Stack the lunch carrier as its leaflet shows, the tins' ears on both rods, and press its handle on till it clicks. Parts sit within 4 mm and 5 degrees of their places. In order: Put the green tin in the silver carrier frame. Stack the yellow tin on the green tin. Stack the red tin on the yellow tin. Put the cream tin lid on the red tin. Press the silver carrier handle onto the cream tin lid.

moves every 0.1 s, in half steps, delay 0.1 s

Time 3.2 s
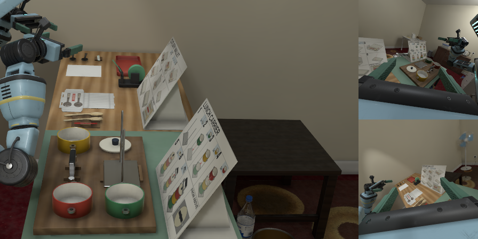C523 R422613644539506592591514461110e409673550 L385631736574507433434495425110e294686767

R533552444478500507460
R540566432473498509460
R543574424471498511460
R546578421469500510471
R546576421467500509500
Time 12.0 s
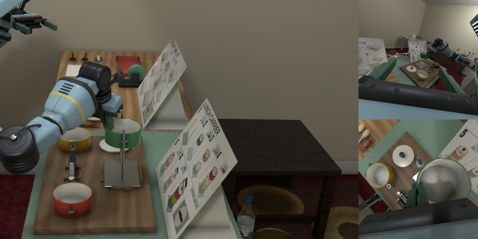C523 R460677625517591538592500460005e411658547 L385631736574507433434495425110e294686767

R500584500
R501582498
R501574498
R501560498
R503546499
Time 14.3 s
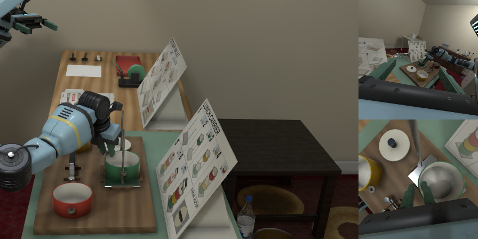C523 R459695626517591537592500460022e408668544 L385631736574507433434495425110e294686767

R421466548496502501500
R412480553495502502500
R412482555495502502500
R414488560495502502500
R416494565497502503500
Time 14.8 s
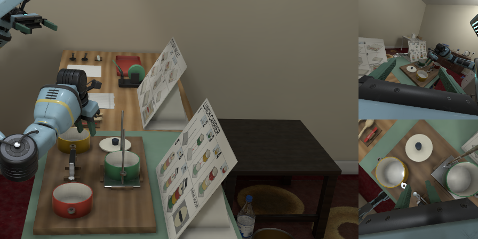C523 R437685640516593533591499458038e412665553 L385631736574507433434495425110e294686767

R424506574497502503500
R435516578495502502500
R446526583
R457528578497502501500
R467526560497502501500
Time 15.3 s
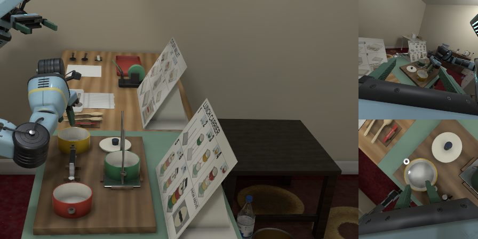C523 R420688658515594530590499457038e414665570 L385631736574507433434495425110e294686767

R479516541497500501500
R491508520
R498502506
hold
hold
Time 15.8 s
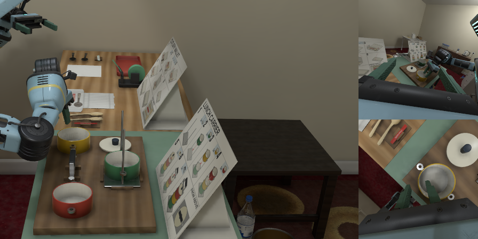C523 R415692668515595528590499456038e414666580 L385631736574507433434495425110e294686767

R500518500
R499538497502500501490
R499552497
R501554498500500500500
R500544500
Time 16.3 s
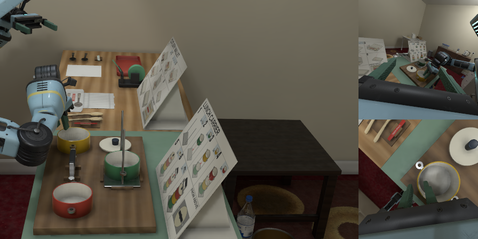C523 R415700667514595529590500456028e412672577 L385631736574507433434495425110e294686767

R500532500
R500518500
hold
hold
R500500500500500500472
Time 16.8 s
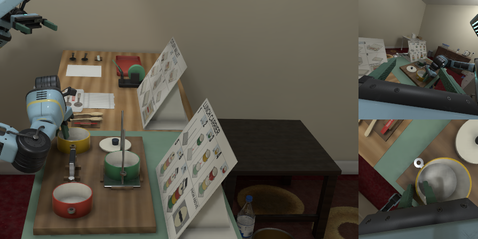C523 R415706667514595529590500456028e411674577 L385631736574507433434495425110e294686767

hold
hold
hold
hold
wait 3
R500476500
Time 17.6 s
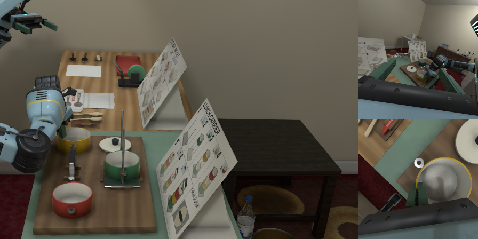C523 R415706667514595529590500456004e411674577 L385631736574507433434495425110e294686767

R501452496
R511432481
R523422460
R538426437
R545436425
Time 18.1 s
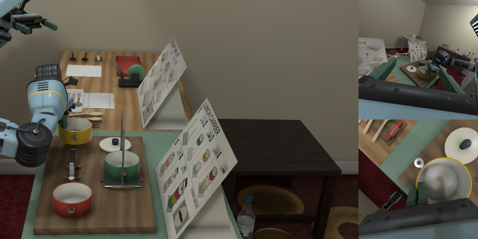C523 R417693663514595529590500456004e414667574 L385631736574507433434495425110e294686767

R549440420
R547440417
R547440419e498456431
R549442420e494446430
R552440421e490452439
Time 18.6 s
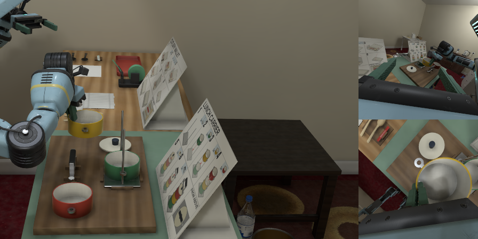C523 R431675639514595529590500456004e414655552 L385631736574507433434495425110e294686767

R555442424
R566454441
R575468464
R565484485
R545494499501502498500
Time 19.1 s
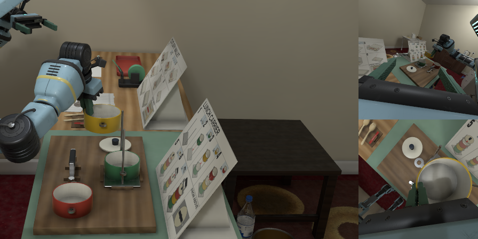C523 R446664625514595529590500456004e412649546 L385631736574507433434495425110e294686767

R524500505
R510500502
R504498499
hold
hold
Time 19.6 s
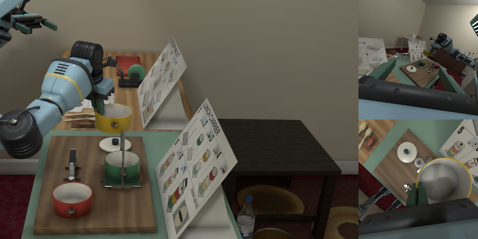C523 R453663625515595529590500456004e413648548 L385631736574507433434495425110e294686767

hold
hold
R520500503
R538502506
R537508505
R525514503
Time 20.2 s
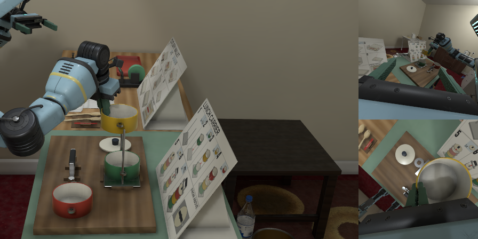C523 R459664625514595529590500456004e414647551 L385631736574507433434495425110e294686767

R513520500
R504524501
R500530500
R500538500
R501556498
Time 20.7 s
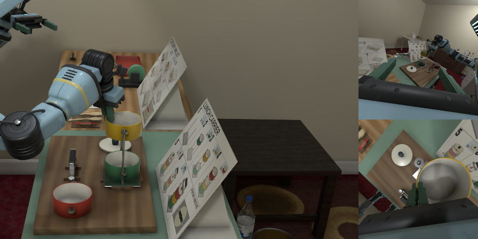C523 R461671626515595529590500456004e413651551 L385631736574507433434495425110e294686767

R501574498
R500578500
R500570500
R500554500
R501536498
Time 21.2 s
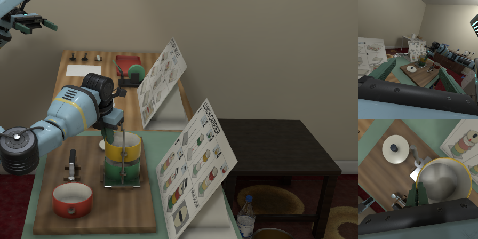C523 R461690626514595529590500456004e411661548 L385631736574507433434495425110e294686767

R501516498
R500504500
hold
hold
R500504500500500500518
hold
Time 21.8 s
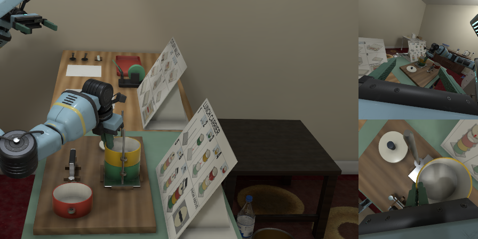C523 R461691626515595529590500456005e411662548 L385631736574507433434495425110e294686767

hold
hold
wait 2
R500476500
R499452497
R487442478
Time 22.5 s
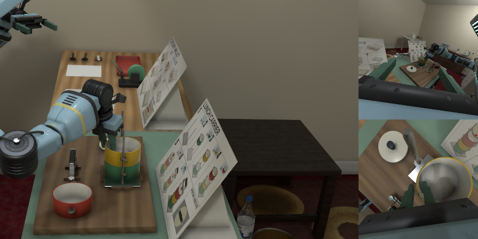C523 R461690625515595529590500456022e411661548 L385631736574507433434495425110e294686767

R470450453499500502516
R459476427
R449508411
R443526405500498500500
R444526403
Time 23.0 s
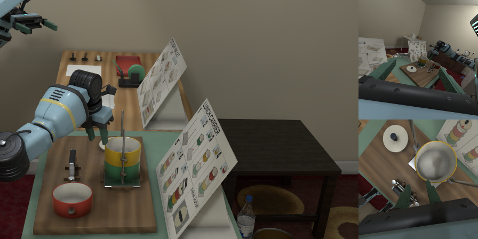C523 R452682611515595528589500455038e406658535 L385631736574507433434495425110e294686767

R443524405
R443524405
R445524407
R449522413
R461516432500500500500
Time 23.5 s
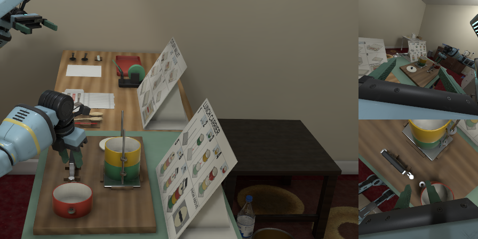C523 R436689583515595529590499456038e382660506 L385631736574507433434495425110e294686767

R474512454
R487506478
hold
hold
hold
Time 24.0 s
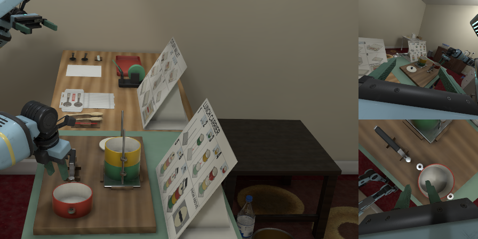C523 R431691575515595529590499456038e375658501 L385631736574507433434495425110e294686767

R498520499
R496542499500500500490
R496556499
R496556499
R498548499
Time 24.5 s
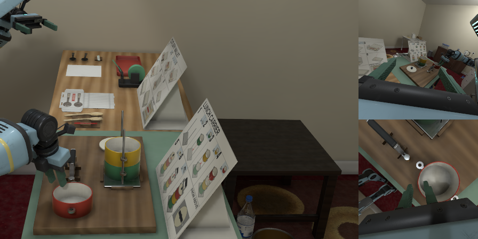C523 R430698575515595529590499456028e373660501 L385631736574507433434495425110e294686767

R500536500
R500520500
hold
hold
R500500500500500500472
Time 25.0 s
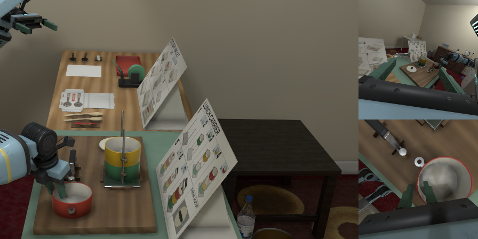C523 R430706575515595529590499456028e372662500 L385631736574507433434495425110e294686767

hold
hold
hold
hold
hold
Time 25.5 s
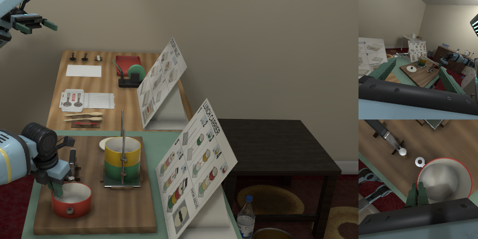C523 R430706575515595529590499456004e372662500 L385631736574507433434495425110e294686767

R500478500
R501454504e510482502
R505432521
R510422542
R516424566
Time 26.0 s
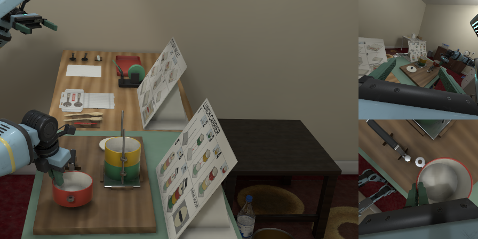C523 R431696578515595529590499456004e374660501 L385631736574507433434495425110e294686767

R521432582
R521440589
R518440590
R518440590
R518438590
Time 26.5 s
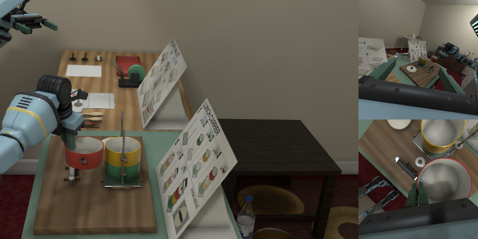C523 R436677602515595529590499456004e399658523 L385631736574507433434495425110e294686767

R521440589e557464583
R528444587e550460584
R546454572
R559468554
R555482529
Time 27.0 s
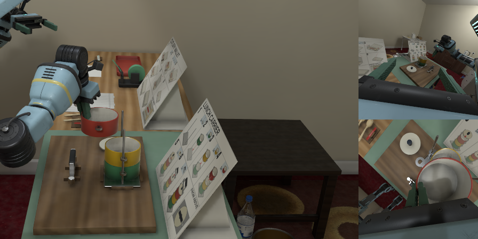C523 R446664623514595528590500456004e412648544 L385631736574507433434495425110e294686767

R543494511
R525498503
R511500500
R504500499
hold
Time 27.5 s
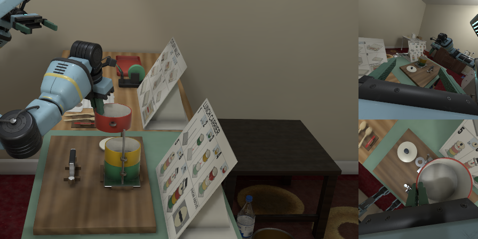C523 R453663624515595529590499456004e413647548 L385631736574507433434495425110e294686767

hold
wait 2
R519500501500498500500
R537502503500496500500
R537506505500496500500
R526510505500496500500
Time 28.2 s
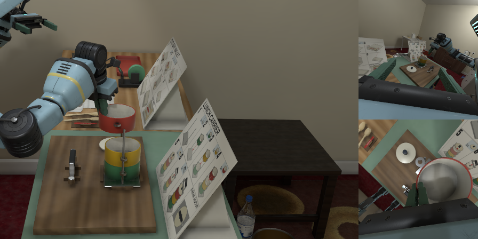C523 R457663625514595529590500457004e413647550 L385631736574507433434495425110e294686767

R515516501
R504522499
R500526500
R500530500
R501540498
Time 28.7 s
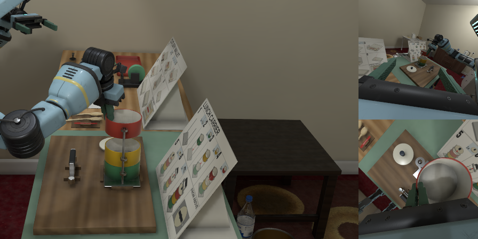C523 R460668625513595529591500459004e414649551 L385631736574507433434495425110e294686767

R501548498
R500544500
R500530500
R500514500
R500504500
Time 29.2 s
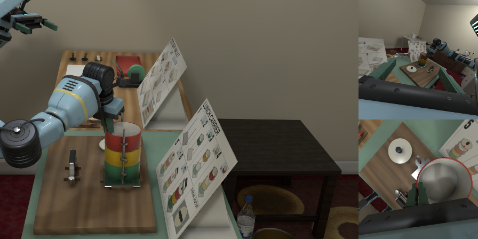C523 R460679625513595529591500459004e413655549 L385631736574507433434495425110e294686767

hold
hold
R500502500500500500518
hold
hold
hold
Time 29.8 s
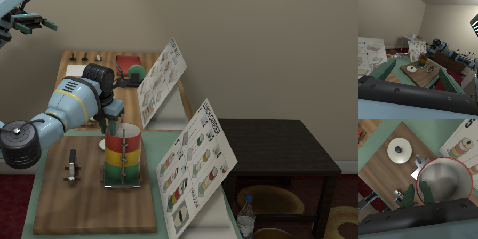C523 R460679625513595529591500459022e413655549 L385631736574507433434495425110e294686767

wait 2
R500478500
R499452502
R493430512500504500500
R486430527500510500528
R475472551501520498500
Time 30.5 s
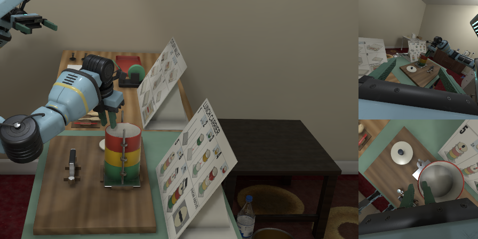C523 R460671626514595529591500458022e414650551 L385631736574507433434495425110e294686767

R466526570501526498500
R472562581503530499500
R486568584503532499500
R503568584501532498500
R519566582501530498500
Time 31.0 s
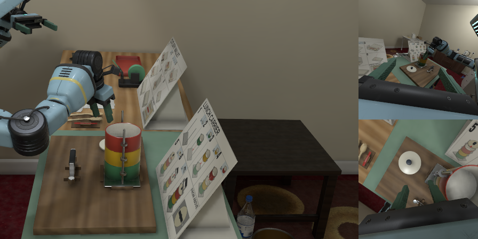C523 R454678647522594526576500435050e416654567 L385631736574507433434495425110e294686767

R531562577503528499500
R538556571503526497500
R531544556501520496500
R522530538501514498500
R513514517501508498500
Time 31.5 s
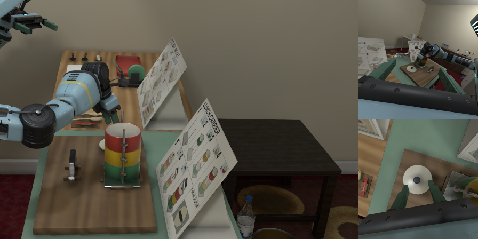C523 R461692664528594521561500420050e415657583 L385631736574507433434495425110e294686767

hold
hold
hold
hold
R499518497500498500500
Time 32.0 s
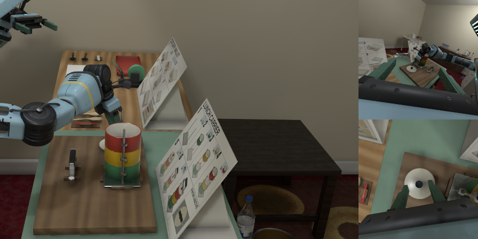C523 R462693666530593520558499418050e415657586 L385631736574507433434495425110e294686767

R499536497500498500490
R499550497
R499550497
R499544497
R500532500
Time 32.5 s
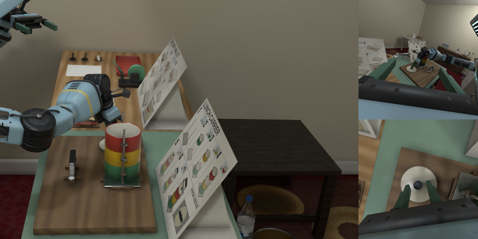C523 R462703666530593521558499419040e414662584 L385631736574507433434495425110e294686767

R500518500
hold
R500500500
R500500500502500501460
hold
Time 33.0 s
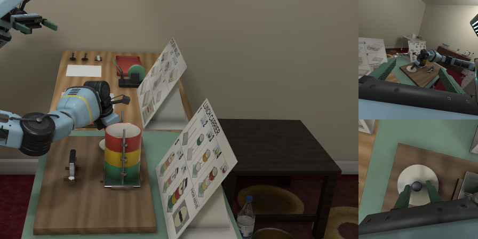C523 R462707666530593521558500419040e413665584 L385631736574507433434495425110e294686767

R500500500500500500500
hold
hold
hold
R500476500
R497452497
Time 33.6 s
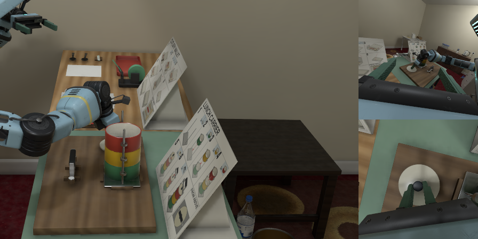C523 R462706665529593521558500419024e414664584 L385631736574507433434495425110e294686767

R485428484
R470420466
R455418449
R444426437
R442430432
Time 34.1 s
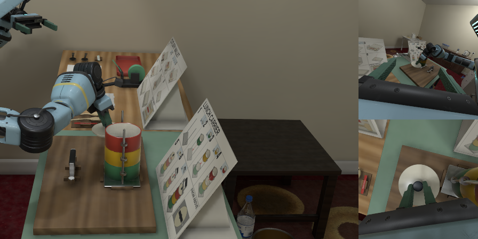C523 R454688657530593521558500419024e416658576 L385631736574507433434495425110e294686767

R445432429
R458430423
R473430416e493460427
R502436413e489450426
R528442412e485458431
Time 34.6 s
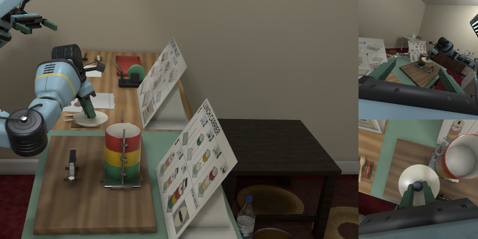C523 R444668634530593521558499419024e414648553 L385631736574507433434495425110e294686767

R550452416500502500500
R559460426
R548472445
R531482467
R517490483
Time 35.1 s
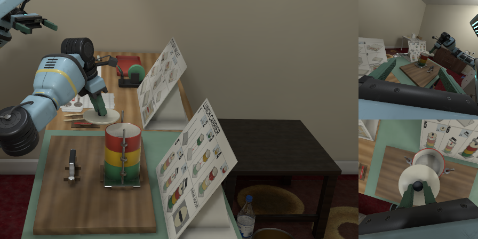C523 R455659618530593521558500418024e411643544 L385631736574507433434495425110e294686767

R507494492
R501498496
hold
hold
R502500501
hold
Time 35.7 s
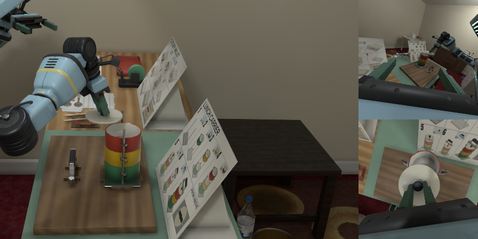C523 R457658616530593521558499418024e411643543 L385631736574507433434495425110e294686767

hold
hold
R515506501
R532514505
R549522507
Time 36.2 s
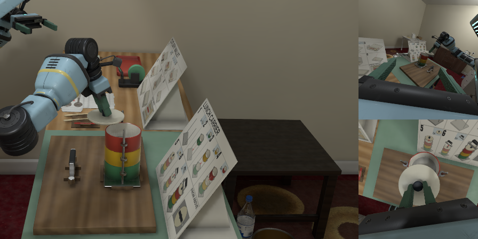C523 R460659617530593521558499418024e412643544 L385631736574507433434495425110e294686767

R555524507502500501500
R549524507
R537524505
R522522504
R510520502
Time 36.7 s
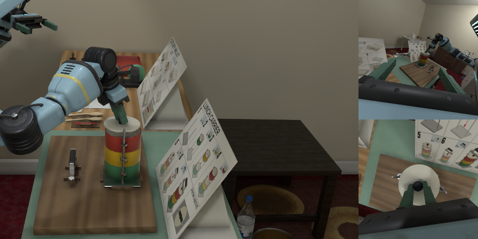C523 R472666619530593521558500418024e413645549 L385631736574507433434495425110e294686767

R504520501
R500520500
R501514498
R501504498
hold
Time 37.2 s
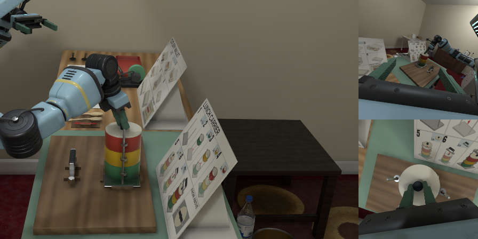C523 R472669619530593522558500418024e413647549 L385631736574507433434495425110e294686767

hold
R500502500499500502518
hold
hold
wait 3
R500476500
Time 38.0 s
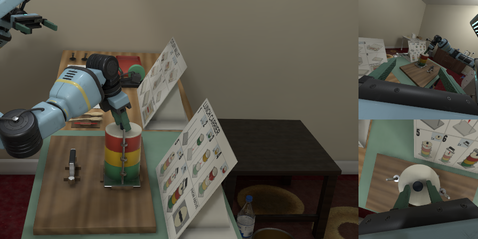C523 R472670619529593521558501418042e413647549 L385631736574507433434495425110e294686767

R496454501500498500500
R481444499497488501500
R463450497493480502503
R446476495490472503500
R436506494488466504500
